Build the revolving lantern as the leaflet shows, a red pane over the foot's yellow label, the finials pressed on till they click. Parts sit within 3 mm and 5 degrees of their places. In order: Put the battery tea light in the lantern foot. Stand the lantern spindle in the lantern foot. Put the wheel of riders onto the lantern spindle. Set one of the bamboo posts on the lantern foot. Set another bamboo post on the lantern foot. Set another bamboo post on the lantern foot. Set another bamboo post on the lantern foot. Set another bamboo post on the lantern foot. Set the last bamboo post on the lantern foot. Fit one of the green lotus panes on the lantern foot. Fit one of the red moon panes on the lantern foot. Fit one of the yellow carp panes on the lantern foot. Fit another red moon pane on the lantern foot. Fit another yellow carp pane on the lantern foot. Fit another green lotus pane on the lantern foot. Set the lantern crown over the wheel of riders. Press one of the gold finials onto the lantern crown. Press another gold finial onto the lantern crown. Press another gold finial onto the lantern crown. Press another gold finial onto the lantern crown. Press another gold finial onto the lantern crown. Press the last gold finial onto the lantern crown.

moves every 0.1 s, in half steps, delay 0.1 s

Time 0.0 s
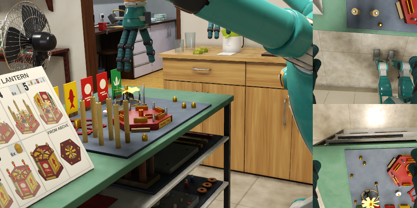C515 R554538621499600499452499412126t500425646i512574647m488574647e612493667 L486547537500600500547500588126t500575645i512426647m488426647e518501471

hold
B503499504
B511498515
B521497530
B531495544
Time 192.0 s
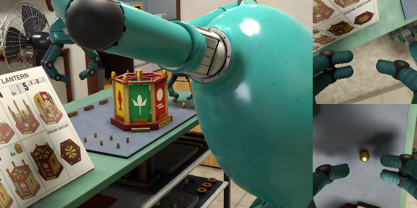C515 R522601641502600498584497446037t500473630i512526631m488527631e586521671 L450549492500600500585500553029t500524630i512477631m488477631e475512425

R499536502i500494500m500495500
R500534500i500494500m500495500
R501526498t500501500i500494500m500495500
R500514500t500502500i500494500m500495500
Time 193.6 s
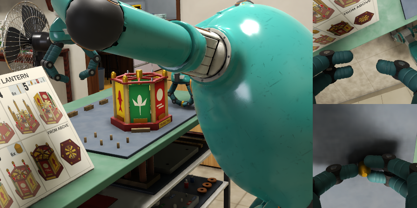C515 R523607641502600498584497446008t500484629i512507631m488510631e585524671 L450549492500600500585500553029t500524630i512477631m488477631e475512425

R495440488501482498500i500497499
R491424474498476499500e491472493
R482414462498470499500
R477414450501468498500t500503499
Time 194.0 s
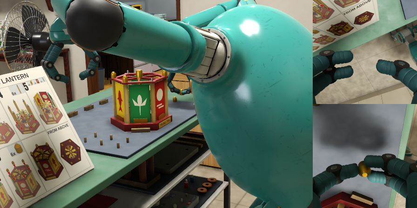C515 R521593637503600498591497459008t500484629i512507631m488510631e585520670 L450550492500600500585500553029t500524630i512477631m488477631e475512425

R475418441501468498500t500504499m500497499
R475422435499468498500
R474426432499468498500i500497498
R475430428499468498500m500497498
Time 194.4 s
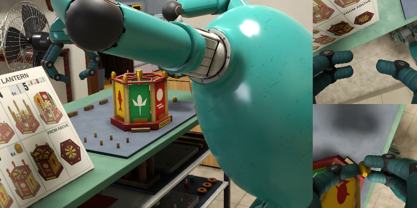C515 R515575624504600499598496482008t500484630i512507631m488510631e574516670 L450549492500600500585500553029t500524630i512477631m488477631e474512425

R474434424499468498500
R471442421501468498500e406470471
R466452415501468498500t500503498e401468461
R459468411499468498500i500497499m500498499e397478454
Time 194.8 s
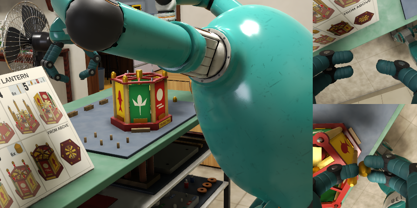C515 R509561607506600501600494507008t500484630i512507631m488510631e554510666 L450549492500600500585500553029t500524630i512477631m488477631e474512425

R453486410498468499500t500502499e394488443
R454504414500470500500e404496443
R457516423500474500500e419504448
R466518443498480499500
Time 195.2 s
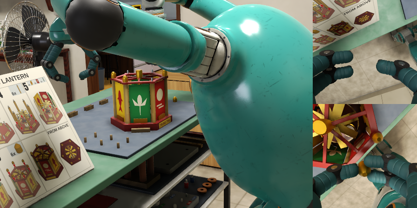C515 R500559588506600503595493530008t500484630i512507631m488510631e532507654 L450549492500600500585500553029t500524630i512477631m488477631e475512425

R477514462498486499500
R487510480500492500500t500503498i500497498
R493506488500496500500
R497502495499498502500
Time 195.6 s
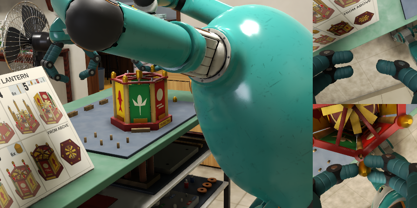C515 R495562580507600503592492539008t500484630i512507631m488510631e522508646 L450549492500600500585500553029t500524630i512477631m488477631e475512425

Rm500497499
hold
hold
R497508503
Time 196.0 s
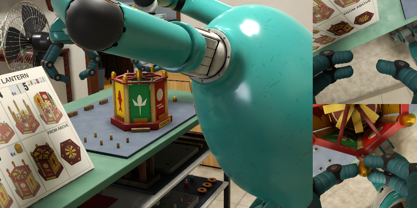C515 R495562580506600503592493539008t500484629i512507631m488510631e521509646 L450549492500600500585500553029t500524630i512477631m488477631e475512425

R496518507
R496522505
R499520502
R500516500
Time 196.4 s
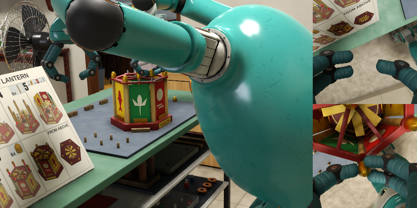C515 R494566581506600503592493539008t500484629i512507631m488510631e521511647 L450549492500600500585500553029t500524630i512477631m488477631e475512425

R500512500
R500510500
R500508500
R500506500
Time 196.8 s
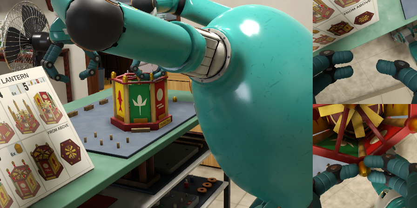C515 R494568581506600503592493539008t500484629i512507631m488510631e521512647 L450549492500600500585500553029t500524630i512477631m488477631e475512425

R500502500
hold
hold
Rt500507496i500494496m500494496
R500500500t500513493i500490494m500489494
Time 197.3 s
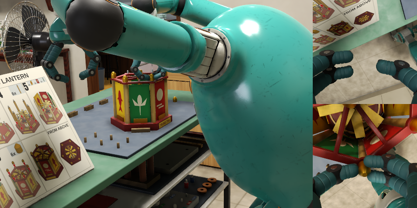C515 R494569581506600503592493539008t500484629i512507631m488510631e521513647 L450549492500600500585500553029t500524630i512477631m488477631e475512425

R500502500t500517490i500486491m500486491
Rt500515491i500488492
R500506500t500513493i500490495m500487493
R500510500i500492496m500487492
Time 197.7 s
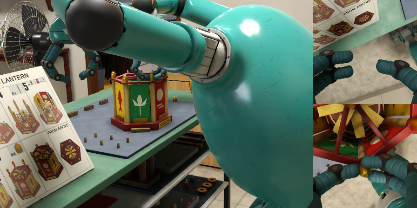C515 R494569581506600503592493539005t500485629i512504629m488510631e521513647 L450549492500600500585500553029t500524630i512477631m488477631e475512425

R500516500i500491496m500486492e500500500
R500520500t500515491i500490494m500485491e498504499
Rt500517490i500489493m500483490
R501514502t500518489i500487492m500484492
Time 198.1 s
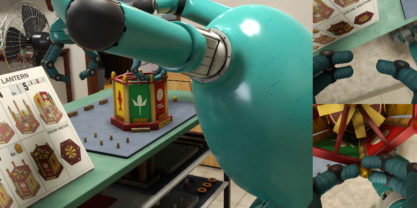C515 R494570580506600503592494539005t500486628i512504629m488511630e521512647 L450549492500600500585500553029t500524630i512477631m488477631e475512425

R501508502m500484491
R501500502
R499494502
R500490500
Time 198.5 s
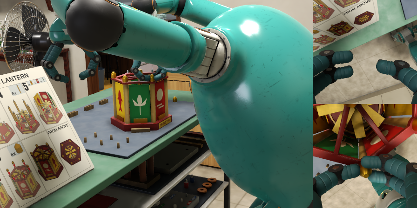C515 R494570581506600503592493539004t500486629i512503630m488511631e521513647 L450549492500600500585500553029t500524630i512477631m488477631e475512425

R500490500
hold
hold
hold
R500504500t500509495i500493496m500491496
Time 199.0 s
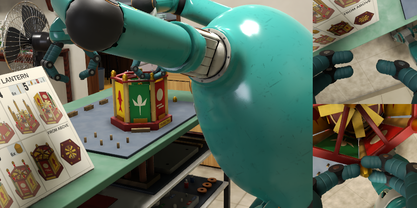C515 R494568581506600503592493539004t500486629i512503630m488511631e521512647 L450549492500600500585500553029t500524630i512477631m488477631e475512425

R500508500t500500499i500499500m500499500
R500508500t500498500i500501500m500501500
Rt500497500i500503500m500503500
R500500500t500497500i500504500m500504500
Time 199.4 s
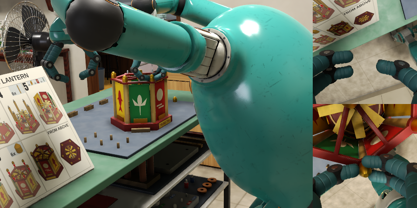C515 R494569581506600503592493539007t500484629i512505631m488512631e521513647 L450549492500600500585500553029t500524630i512477631m488477631e475512425

R500498500t500493501i500513500m500508500
R500490500t500486501i500524500m500517499
R500482500m500514499
R500472500t500492500i500513500
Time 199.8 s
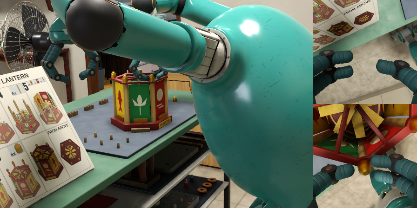C515 R494568581506600503592493539030t500475630i512520631m488523631e521512647 L450549492500600500585500553029t500524630i512477631m488477631e475512425

R502468501m500503500
R501472511500504500500
R501476527500512500500t500501500e525484515
R501480554500518500500e545488533
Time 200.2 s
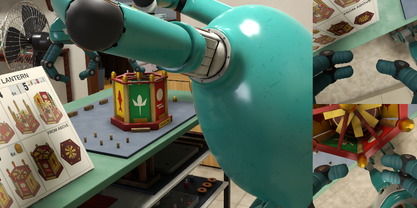C515 R494562582506600503593493537042t500470630i512528630m488529631e522509647 L450549492500600500585500553029t500524630i512477631m488477631e475512425

R505484576500524500500e558500546
R507492591500530500500e571504551
R507498598499532502500
R507506600499532502500
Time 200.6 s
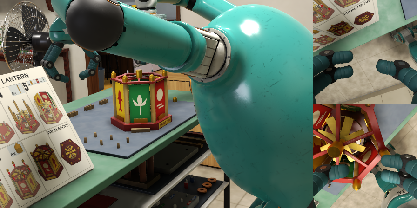C515 R495559600506600501598494518041t500471630i512528630m488529631e534508656 L450549492500600500585500553029t500524630i512477631m488477631e475512425

R509518598500530500500
R513534593500530500500
R519546587502532501500e573520529
R523554579502532501500e569516522
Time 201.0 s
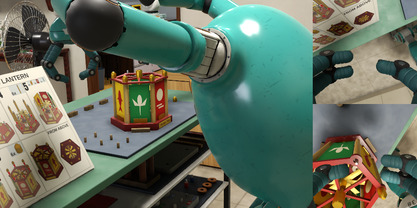C515 R498564621506600499600494494041t500471630i512528630m488529631e551513666 L450549492500600500585500553029t500524630i512477631m488477631e475512425

R526560578501532502500e572516518
R528562577501532502500
R531560575502532501500
R531560575500532500500
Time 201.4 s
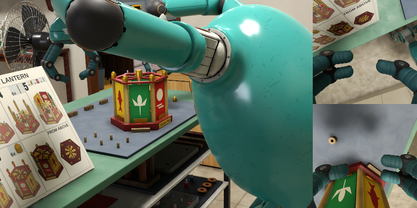C515 R504577638504600498595495470041t500471630i512528630m488529631e567517670 L450549492500600500585500553029t500524630i512477631m488477631e475512425

R531560575499532502500
R529560575501532502500
R527558574502530501500
R524554567502526501500
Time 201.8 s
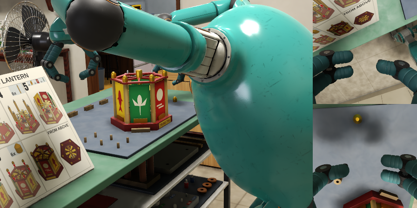C515 R510591655503600498585496448041t500471630i512528630m488529631e579520671 L450549492500600500585500553029t500524630i512477631m488477631e475512425

R520544554501522502500
R513530535501516502500
R508518523502510501500
R503508511
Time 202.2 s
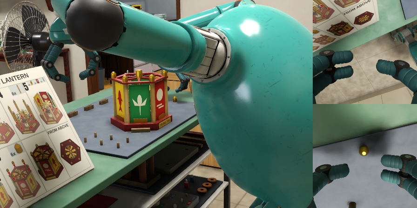C515 R514599665502600498577497436041t500471630i512528630m488529631e585522671 L450549492500600500585500553029t500524630i512477631m488477631e475512425

R501502502500502500500
R500500500
hold
Rt500504500i500496500m500496500
R502506501t500505500i500495500m500495500
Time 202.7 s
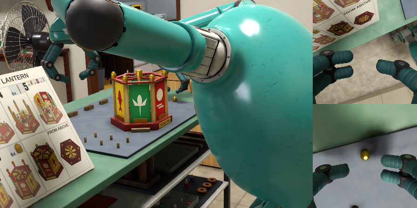C515 R515600666502600498576497435041t500471630i512528630m488529631e585522671 L450549492500600500585500553029t500524630i512477631m488477631e475512425

R504514501i500495500m500495500
R504526501t500503500i500495500m500495500
R502536501i500495500m500495500
R500536500t500502500i500495500m500495500
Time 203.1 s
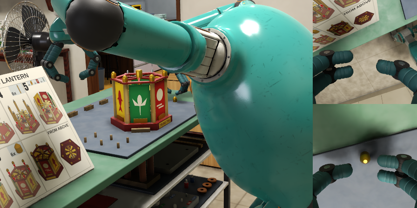C515 R515603667502600498576497435031t500475630i512523630m488523631e585523671 L450549492500600500585500553029t500524630i512477631m488477631e475512425

R502528501t500503499i500495500m500495500e489504501
R500516500t500504499i500495500m500495500
Rt500504500i500495500m500495500
Rt500504500i500495500m500495500
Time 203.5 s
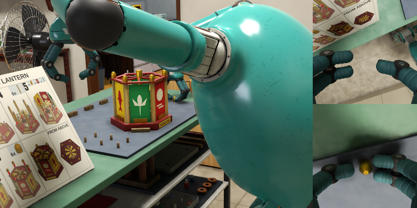C515 R515609667502600498576497435022t500478629i512517630m488518631e583524671 L450549492500600500585500553029t500524630i512477631m488477631e475512425

Rt500504500i500495500m500495500
Rt500504500i500495500m500495500
Rt500504500i500495500m500495500
Rt500504500i500495500m500495500
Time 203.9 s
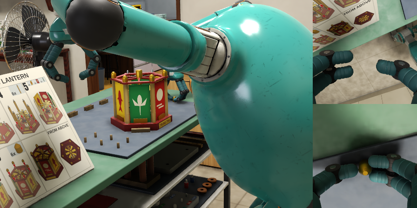C515 R515609667502600498576497435012t500483630i512512631m488512631e583524671 L450549492500600500585500553029t500524630i512477631m488477631e475512425

Rt500499500i500501500m500495500
Rt500501499i500499499m500499499
R500500500t500503497i500497498m500498498
R500498500t500503498i500498499m500500499
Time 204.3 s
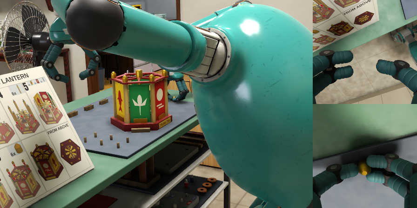C515 R515609667502600498576497435010t500483630i512511631m488509631e583524671 L450549492500600500585500553029t500524630i512477631m488477631e475512425

R500494500t500504499i500497499m500499499
R500486500t500503499m500498499
R500478500
R499462496
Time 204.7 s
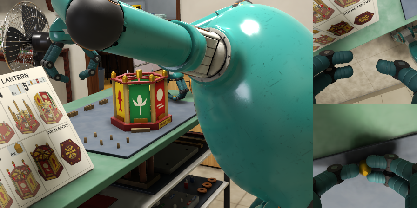C515 R515608667502600498576497435008t500485630i512510631m488510631e584524671 L450549492500600500585500553029t500524630i512477631m488477631e475512425

R496442491
R490426478501500498500
R484418462499500498500
R479418450
